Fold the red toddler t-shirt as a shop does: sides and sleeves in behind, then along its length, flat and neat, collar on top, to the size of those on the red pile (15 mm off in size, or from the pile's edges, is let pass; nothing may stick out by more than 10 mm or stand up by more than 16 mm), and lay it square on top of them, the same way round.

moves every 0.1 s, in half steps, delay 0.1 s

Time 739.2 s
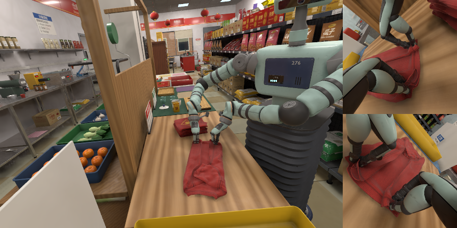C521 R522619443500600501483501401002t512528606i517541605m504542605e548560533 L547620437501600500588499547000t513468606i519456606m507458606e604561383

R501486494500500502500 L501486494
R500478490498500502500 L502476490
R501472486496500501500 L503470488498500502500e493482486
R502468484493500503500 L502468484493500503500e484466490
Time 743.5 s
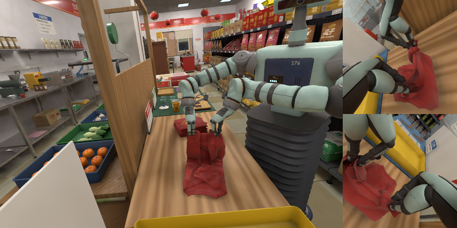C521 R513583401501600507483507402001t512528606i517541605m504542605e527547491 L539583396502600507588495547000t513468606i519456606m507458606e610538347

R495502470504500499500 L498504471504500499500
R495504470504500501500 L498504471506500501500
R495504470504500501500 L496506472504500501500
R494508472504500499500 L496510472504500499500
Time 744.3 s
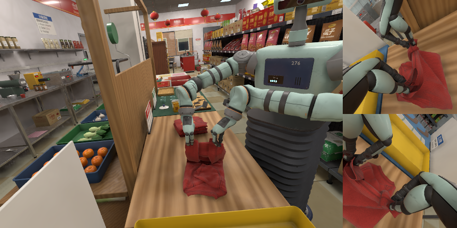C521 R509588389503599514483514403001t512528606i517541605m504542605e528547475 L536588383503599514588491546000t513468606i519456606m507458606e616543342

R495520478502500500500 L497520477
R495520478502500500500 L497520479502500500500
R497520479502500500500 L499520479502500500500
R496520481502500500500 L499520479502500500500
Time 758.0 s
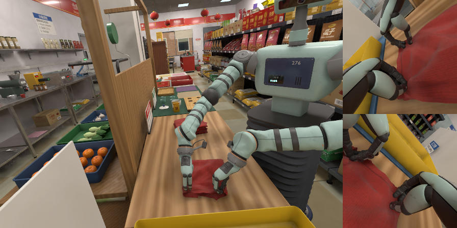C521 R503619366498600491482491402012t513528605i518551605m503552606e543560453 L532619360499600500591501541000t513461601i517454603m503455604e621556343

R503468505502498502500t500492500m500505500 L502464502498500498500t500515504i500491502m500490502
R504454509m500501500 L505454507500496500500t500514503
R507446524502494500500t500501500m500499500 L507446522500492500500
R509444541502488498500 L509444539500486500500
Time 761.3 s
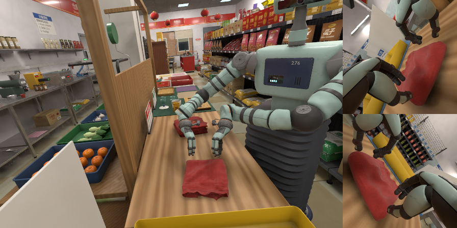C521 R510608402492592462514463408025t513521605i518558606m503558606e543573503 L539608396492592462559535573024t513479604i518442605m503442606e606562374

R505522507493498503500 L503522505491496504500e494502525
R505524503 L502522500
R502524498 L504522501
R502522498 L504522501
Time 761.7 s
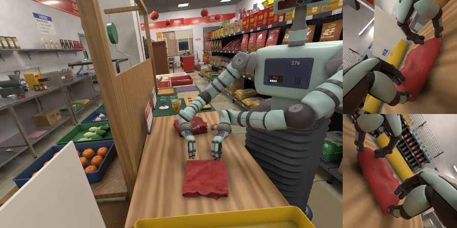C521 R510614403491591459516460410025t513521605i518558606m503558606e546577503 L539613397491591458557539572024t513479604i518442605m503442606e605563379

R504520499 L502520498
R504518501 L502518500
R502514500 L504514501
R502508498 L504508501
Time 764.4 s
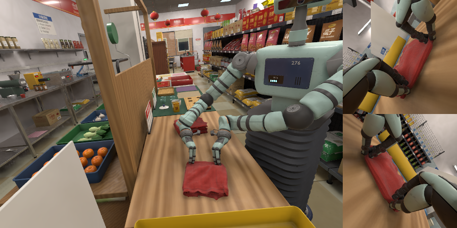C521 R510619401491591459516460410000t513530605i518543606m503543606e548579500 L538619395492591459557539573000t513469606i519458605m502460606e606563380

Lt502473489
Li497515493
hold
hold
hold
Lt503473489
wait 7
R500496498 L502494498502500500500
R500490498 L503488497
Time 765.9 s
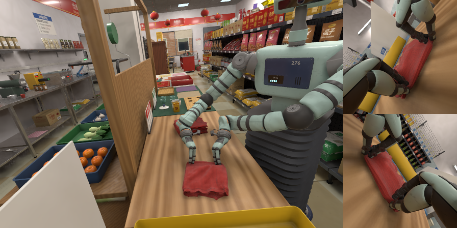C521 R510619401491591459516460410000t513531605i518543606m503543606e548579500 L538619395492591459557538573000t513468606i519458605m502460606e606563380

R501484496502498500500 L501480494502502500500
R501476494504498501500 L501474496504502501500e496486481
R499470494504500499500 L501470494504500501500
R499468494506500499500t502524490 L504468493506500499500
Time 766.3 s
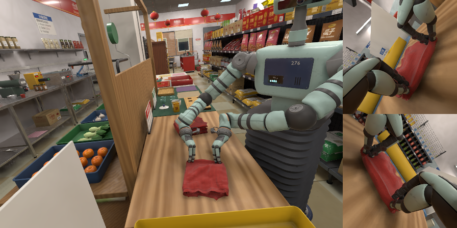C521 R509614400492592461516463408000t513531605i518543606m503543606e545576500 L538614394491592462557536574000t513468606i519458605m502460606e605561376

R502468492506500499500 L502468490507500497500
R500466490506500499500 L500468490507500497500
R501468488509500498500 L501468488506500499500
R501468488509500498500 L501468488506500499500
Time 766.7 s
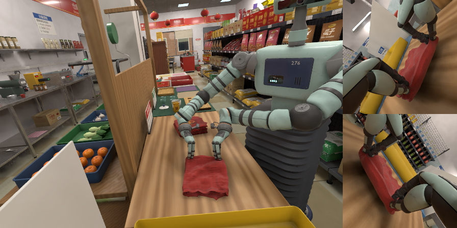C521 R509608398493594467515468406000t513531605i518543606m503543606e541572498 L538607392492594467558531575000t513468606i519458605m502460606e606560371

R500466490506500499500 L501470488506500499500
R500468490506500499500 L500470490506500499500e498482481
R501468488506500499500 L502470490507500497500
R501468488509500498500 L501468488507500497500
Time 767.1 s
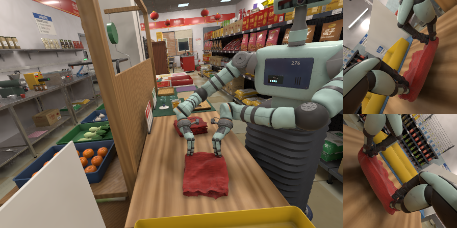C521 R508602396493595471515472405000t513531605i518543606m503543606e537567496 L537602390493596471558527577000t513468606i519458605m502460606e606557367

R500472490507500497500 L501470488506500499500
R500474490506500499500 L500474490506498499500
R500478492 L502480492504498499500
R501484494502500498500 L502484492504500499500
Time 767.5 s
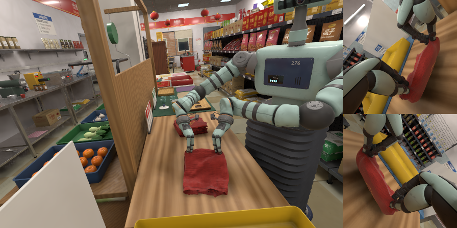C521 R508597394494597475515476404000t513531605i518543606m503543606e535563493 L537597388494597476558523578000t513468606i519458605m502460606e606555364

R503490497
R502494498502500500500
hold
hold
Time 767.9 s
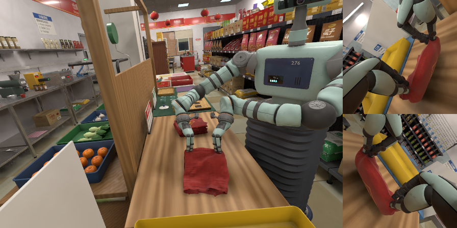C521 R508596394495597476515477404000t513531605i518543606m503543606e534562492 L537596387495597477558522578000t513468606i519458605m502460606e606554363

hold
hold
hold
L506498501
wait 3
R502492498 L503492497502500500500
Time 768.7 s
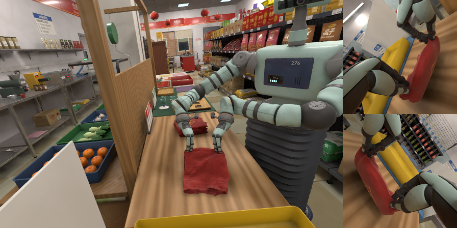C521 R508596394495597476515477404000t513531605i518543606m503543606e534562492 L537596388495597477558522578000t513468606i519458605m502460606e606555363

R501486494502500500500 L502486492
R500478490506500499500 L500478490504500499500
R499472485508500500500 L499474485507500497500
R499468485506500499500 L500470484507500497500
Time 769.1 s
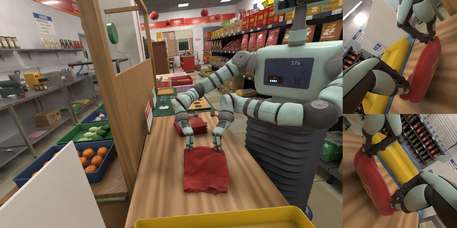C521 R507592391495598480515481403000t513531605i518543606m503543606e532559489 L536592385496598481558518579000t513468606i519458605m502460606e606553361

R499468485507500497500 L499466485507500497500
R499466485509500498500 L499464485508500500500e500478482
R499464485508500500500 L501466486508500500500
R501464486508500500500 L503466486507500497500
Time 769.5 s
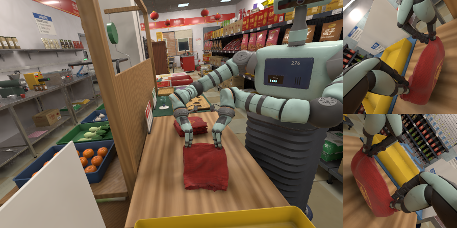C521 R506586389497599485515486402000t513531605i518543606m503543606e530553484 L535586383496599486559513580000t513468606i519458605m502460606e607549357

R503464488509500498500 L503464486507500497500
R502464490507502497500 L503464488506500499500
R502462490506502499500 L503464486506500499500
R502462490506502499500 L503462486507502497500
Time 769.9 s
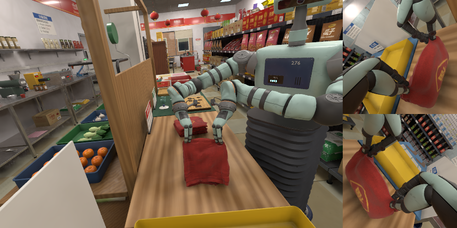C521 R506579387498600491514491401000t513531605i518543606m503543606e528548480 L535579380498600491559509580000t513468606i519458605m502460606e607546354

R504460491506502499500 L503460488507502497500
R504460491506502499500 L505462489506502499500
R504462493506502499500 L505462489506504499500
R506462493506504499500 L505464489506504499500
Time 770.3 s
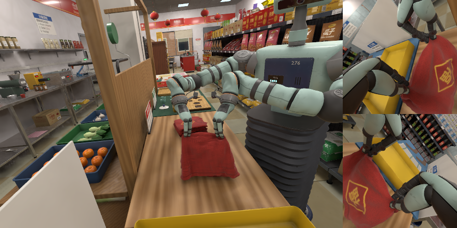C521 R507571385499600496512496401000t513531605i518543606m503543606e527542477 L535571378499600496561504579000t513468606i519458605m502460606e608542351

R505464495506504499500 L504464491506504499500
R505468497504504499500 L503466495504504499500
R504470499504504499500 L505470497504504499500
R507472504504506499500 L506474499504506499500
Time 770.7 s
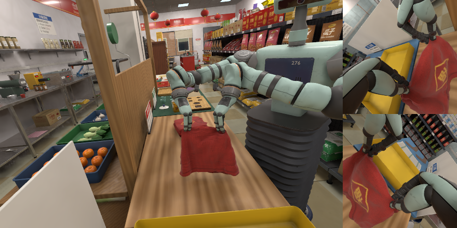C521 R507565384500600500509500400000t513531605i518543606m503543606e526537474 L536565376500600500563500577000t513468606i519458605m502461606e608539349

R511474507504508499500 L510474502504508499500
R518474510502508498500 L515476506502508498500
R523476516502510498500 L519476506502510498500
R527478518502512498500 L523476505502510498500
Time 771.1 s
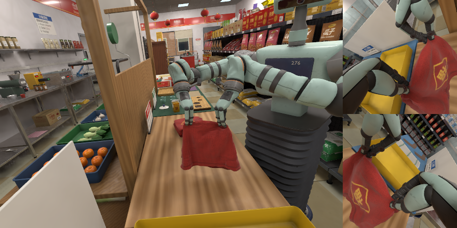C521 R510560386501600502502502400000t513531605i518543606m503543606e525533477 L538560377501600502568498573000t513468606i519458605m502461606e609537347

R528480521502512498500 L525478508502512498500
R530480521504512499500 L527480508504514499500
R532480524504512499500 L527482508504514499500
R533482524502512498500 L528482511502512498500
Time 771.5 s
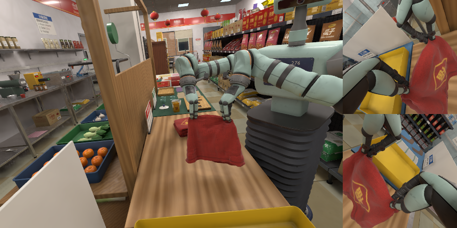C521 R516556391502600505493505400000t513531605i518543606m503543606e524530483 L543556379502600505575496566000t513468606i519458605m502461606e612535344

R532484524502514498500 L528484511502512498500
R530484521502514498500 L526486510502512498500
R530486521502512498500 L525486508503512497500
R528488521502510498500 L522486509503512497500
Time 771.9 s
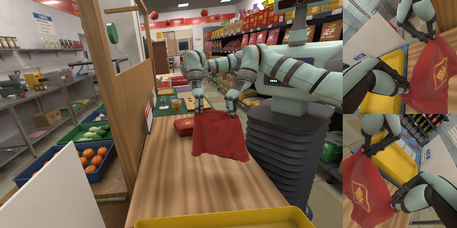C521 R523554396503600506483506402000t513531605i518543606m503543606e523526488 L548554381503600506581494559000t513468606i519458605m502461606e614534341

R527488518502510498500 L521488509502512498500
R529488519502510498500 L522490509502510498500
R528488521502510498500 L522490509502510498500e505506495
R528488521503510497500 L522488511502510498500e505508497
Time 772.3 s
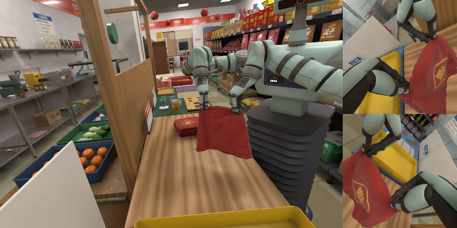C521 R528552400504600507475508403000t513531605i518543606m503543606e523523491 L552552383505600508585492552000t513468606i519458605m502461606e616534339

R528490521503510497500 L522490511502512498500
R529490519502510498500 L522490511502512498500
R529490519502510498500 L524492512502510498500
R528490521502510498500 L524490512502510498500
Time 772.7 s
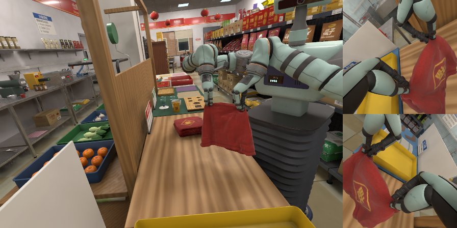C521 R534550405506599508468510406000t513531605i518543606m503543606e523520494 L557550386506599509589490544000t513468606i519458605m502461606e617534338

R530492521502510498500 L522492513501510496500
R530494521502512498500 L522492513501510496500
R530494521502510498500 L522494513502510498500
R528494521502508498500 L522494513502510498500
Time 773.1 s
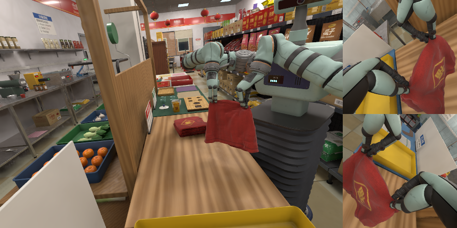C521 R540549410508599509460511409000t513531605i518543605m503543606e524516497 L561549389509599509592488537000t513468606i519458605m502461606e618533337

R525494518502508498500 L520496513502510498500
R520496513502506498500 L514496509e502510500
R514496509500504498500 L511496505500504500500e500510502
hold
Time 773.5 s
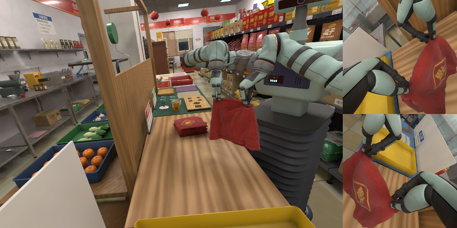C521 R544549413510599509456513411000t513531605i518543605m503543606e524514498 L564549391510599510594488532000t513468606i519458605m502461606e618533337

L504498501
hold
R504498501
hold
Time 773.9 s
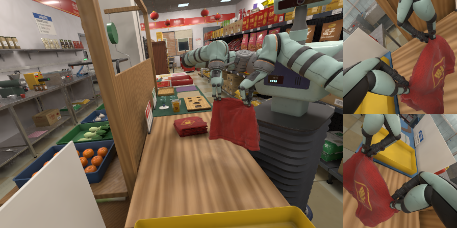C521 R544549413510599509456513411000t513531605i518543605m503543606e524514499 L564549391510599510594487532000t513468606i519458605m502461606e618533337

hold
hold
hold
hold
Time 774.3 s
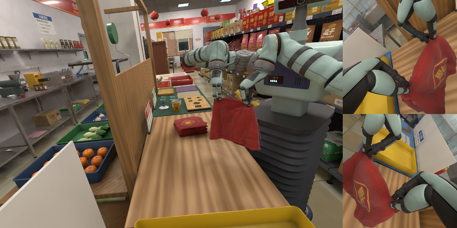C521 R544549413510599509456513411000t513531605i518543605m503543606e524514499 L564549391510599510594487532000t513468606i519458605m502461606e618533337

hold
hold
hold
hold
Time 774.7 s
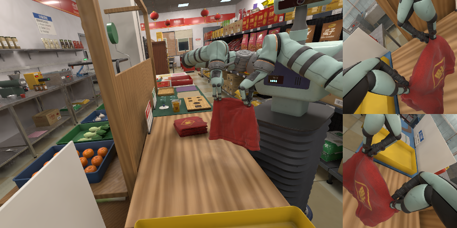C521 R544549413510599509456513411000t513531605i518543605m503543606e524514499 L564549391510599510594487532000t513468606i519458605m502461606e618533337

hold
hold
hold
hold
hold
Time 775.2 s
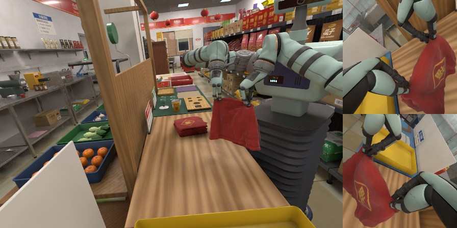C521 R544549413510599509456513411000t513531605i518543605m503543606e524514499 L564549391510599510594487532000t513468606i519458605m502461606e618533337

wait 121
R513498507505502497500 L513498507503502497500
R526500514508502492500 L525500516508502492500
R538500523511500486500 L538502523513500487500
R547502529516500483500 L547502529516500483500
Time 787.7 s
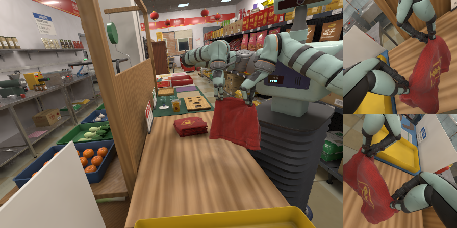C521 R549550416516598514456520412000t513531605i518543605m503543606e524512499 L569550394516598515593480531000t513468606i519458605m502461606e619532336

R550504532518502484500 L550502532516502483500e505496497
R548504532516502483500 L548504532516502483500e502502500
R539502525514502485500 L539504527514500485500e502502498
R529500519510500490500 L529502519509500488500e500500500
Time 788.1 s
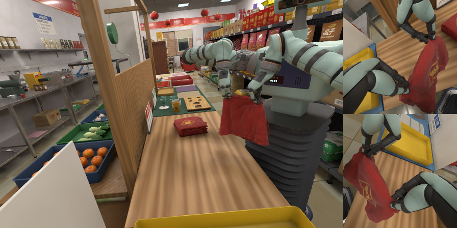C521 R559551423528593525458535416000t513531605i518543605m503543606e525509499 L579551401527593526590466527000t513468606i519458605m502461606e620531335

R516498510505500495500 L516498510
hold
hold
hold
